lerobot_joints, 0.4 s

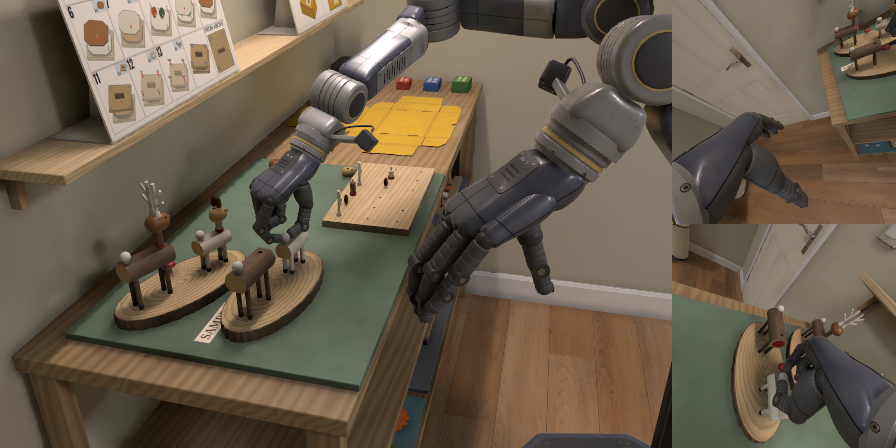R joints 18 87 -106 70 78 -34 21, 611 16 87, 6 5 -100, 76 65 8, 3, tips 18 33 106, 18 59 108, 6 45 65, -10 41 58, -22 41 53. L joints 85 57 -47 123 60 -107 19, 374 380 233, 0 0 -100, -99 -17 0, 96, tips 15 12 123, 21 -106 124, 4 -106 125, -13 -107 122, -28 -104 102. Torso joints 560. Base. Camera 475 897 565, 5 -89 -45, -100 -4 -3
{"right_j1.pos": 17.8, "right_j2.pos": 87.0, "right_j3.pos": -106.0, "right_j4.pos": 70.1, "right_j5.pos": 78.3, "right_j6.pos": -33.8, "right_j7.pos": 20.8, "right_grip.pos": 4, "right_thumb_x.pos": 18.1, "right_thumb_y.pos": 33.2, "right_thumb_z.pos": 106.4, "right_index_x.pos": 18.2, "right_index_y.pos": 58.5, "right_index_z.pos": 108.2, "right_middle_x.pos": 6.4, "right_middle_y.pos": 44.7, "right_middle_z.pos": 65.2, "right_ring_x.pos": -9.6, "right_ring_y.pos": 41.4, "right_ring_z.pos": 58.2, "right_little_x.pos": -21.5, "right_little_y.pos": 41.0, "right_little_z.pos": 52.7, "left_j1.pos": 84.9, "left_j2.pos": 57.3, "left_j3.pos": -47.1, "left_j4.pos": 123.2, "left_j5.pos": 59.9, "left_j6.pos": -106.5, "left_j7.pos": 18.7, "left_grip.pos": 100, "left_thumb_x.pos": 15.1, "left_thumb_y.pos": 12.0, "left_thumb_z.pos": 123.1, "left_index_x.pos": 21.1, "left_index_y.pos": -105.7, "left_index_z.pos": 124.2, "left_middle_x.pos": 4.0, "left_middle_y.pos": -106.2, "left_middle_z.pos": 125.3, "left_ring_x.pos": -12.5, "left_ring_y.pos": -106.9, "left_ring_z.pos": 121.5, "left_little_x.pos": -28.1, "left_little_y.pos": -104.4, "left_little_z.pos": 102.2, "t1.pos": 559.5, "forward.pos": 0.0, "left.pos": 0.0, "turn_left.pos": 0.0}

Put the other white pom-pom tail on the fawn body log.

{"right_j1.pos": 17.8, "right_j2.pos": 87.0, "right_j3.pos": -106.0, "right_j4.pos": 70.1, "right_j5.pos": 78.3, "right_j6.pos": -33.8, "right_j7.pos": 20.8, "right_grip.pos": 10, "right_thumb_x.pos": 18.0, "right_thumb_y.pos": 27.9, "right_thumb_z.pos": 107.6, "right_index_x.pos": 18.2, "right_index_y.pos": 63.0, "right_index_z.pos": 107.9, "right_middle_x.pos": 6.4, "right_middle_y.pos": 44.8, "right_middle_z.pos": 65.1, "right_ring_x.pos": -9.6, "right_ring_y.pos": 41.5, "right_ring_z.pos": 58.2, "right_little_x.pos": -20.8, "right_little_y.pos": 40.2, "right_little_z.pos": 53.2, "left_j1.pos": 84.9, "left_j2.pos": 57.3, "left_j3.pos": -47.1, "left_j4.pos": 123.2, "left_j5.pos": 59.9, "left_j6.pos": -106.5, "left_j7.pos": 18.7, "left_grip.pos": 100, "left_thumb_x.pos": 15.1, "left_thumb_y.pos": 12.0, "left_thumb_z.pos": 123.1, "left_index_x.pos": 21.1, "left_index_y.pos": -105.7, "left_index_z.pos": 124.2, "left_middle_x.pos": 4.0, "left_middle_y.pos": -106.2, "left_middle_z.pos": 125.3, "left_ring_x.pos": -12.5, "left_ring_y.pos": -106.9, "left_ring_z.pos": 121.6, "left_little_x.pos": -28.1, "left_little_y.pos": -104.4, "left_little_z.pos": 102.2, "t1.pos": 559.5, "forward.pos": 0.0, "left.pos": 0.2, "turn_left.pos": 0.0}
